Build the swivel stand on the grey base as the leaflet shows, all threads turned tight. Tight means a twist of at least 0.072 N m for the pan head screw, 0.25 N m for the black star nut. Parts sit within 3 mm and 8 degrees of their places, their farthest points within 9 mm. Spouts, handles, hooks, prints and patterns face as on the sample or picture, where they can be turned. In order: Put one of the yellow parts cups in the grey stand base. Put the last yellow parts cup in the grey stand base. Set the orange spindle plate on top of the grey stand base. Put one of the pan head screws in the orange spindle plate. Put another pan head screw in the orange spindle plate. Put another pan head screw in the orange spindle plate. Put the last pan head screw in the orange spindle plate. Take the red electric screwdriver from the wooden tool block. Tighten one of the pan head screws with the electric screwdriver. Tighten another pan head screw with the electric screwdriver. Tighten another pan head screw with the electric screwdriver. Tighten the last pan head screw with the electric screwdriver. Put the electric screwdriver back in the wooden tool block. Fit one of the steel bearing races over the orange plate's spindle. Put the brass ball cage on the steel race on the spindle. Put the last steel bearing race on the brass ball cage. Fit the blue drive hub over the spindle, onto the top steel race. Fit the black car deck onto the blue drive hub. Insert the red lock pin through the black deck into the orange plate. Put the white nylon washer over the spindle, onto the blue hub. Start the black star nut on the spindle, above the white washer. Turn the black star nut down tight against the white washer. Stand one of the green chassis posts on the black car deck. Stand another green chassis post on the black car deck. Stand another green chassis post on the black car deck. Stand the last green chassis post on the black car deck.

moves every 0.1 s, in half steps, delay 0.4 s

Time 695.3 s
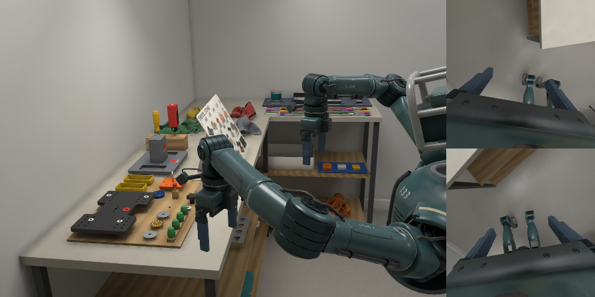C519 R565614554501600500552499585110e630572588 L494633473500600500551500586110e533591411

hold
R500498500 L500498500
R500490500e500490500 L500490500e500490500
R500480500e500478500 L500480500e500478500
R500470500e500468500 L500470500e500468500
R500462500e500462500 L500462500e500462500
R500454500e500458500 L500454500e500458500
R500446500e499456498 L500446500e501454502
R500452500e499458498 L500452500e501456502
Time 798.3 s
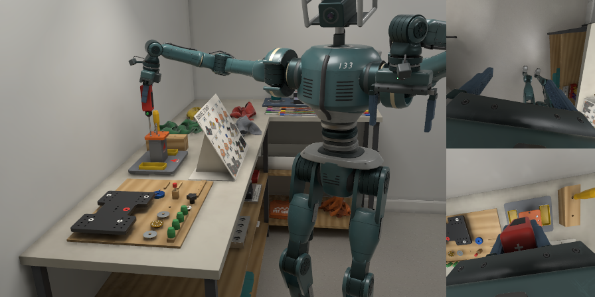C519 R415594691475597503509500600042e496563715 L601574490500600500417500556110e666533526

R539492496500508500500e520510517
R536502495
R524508497
R512508498
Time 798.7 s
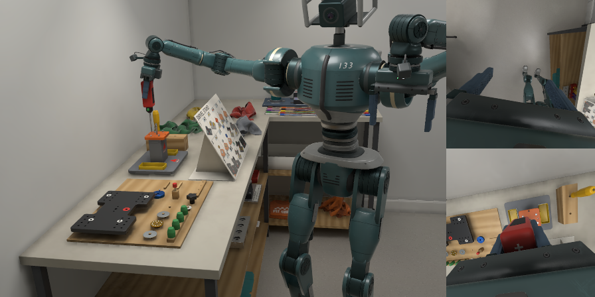C519 R417590691475597504512499599042e496563715 L601574490500600500417500556110e666532526

R504504499
hold
R500498500
hold
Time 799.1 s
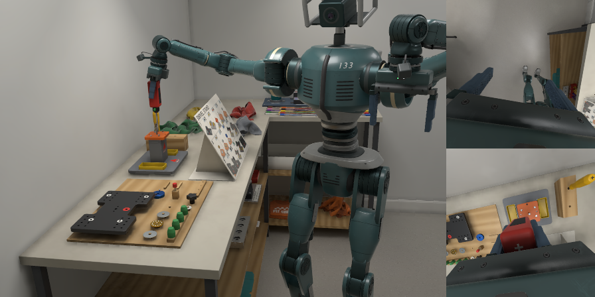C519 R423591690475597504514499599042e500564718 L601574490500600500417500556110e666532526

hold
R499502498
R499506498
R502508499
R502510499
R502512499
R500512500
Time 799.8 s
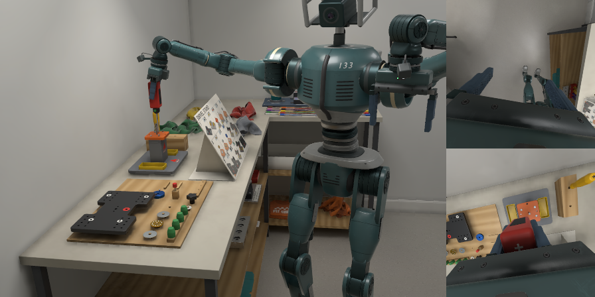C519 R424591690475597504514500599042e500565719 L601574490500600500417500556110e666532526

R498516501
R498520501
hold
R496522501
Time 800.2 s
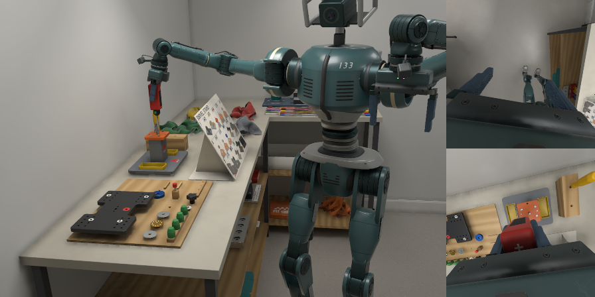C519 R424593690475597504514500599042e501565719 L601574490500600500417500556110e666532526

hold
hold
hold
R496522501
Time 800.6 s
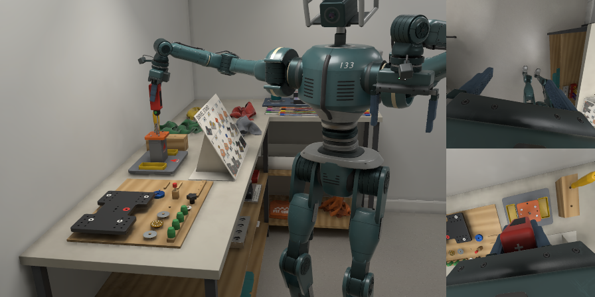C519 R424593690474596504514499599042e501564719 L602574490500600501417500556110e666532526

hold
R496522501
hold
R496522501
